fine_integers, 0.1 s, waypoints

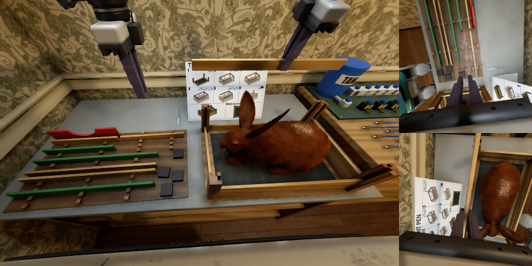R 593 -310 1146, 16 2 -99, -99 1 -16, 9. L 507 150 1118, 0 1 -100, 100 1 0, 15. Base. Head -3 50. Camera 147 -4 1340, 64 -3 -76, -5 -100 0
59254,-31017,114647,-21207,21298,-1533,929,50667,14964,111818,-22101,-22253,-61,1529,0,0,0,-532,8709

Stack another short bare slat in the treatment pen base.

60790,-35378,105506,-21517,21498,-1302,7,54049,14715,100814,-22161,-22242,-54,1529,8,-21,2,-515,8690
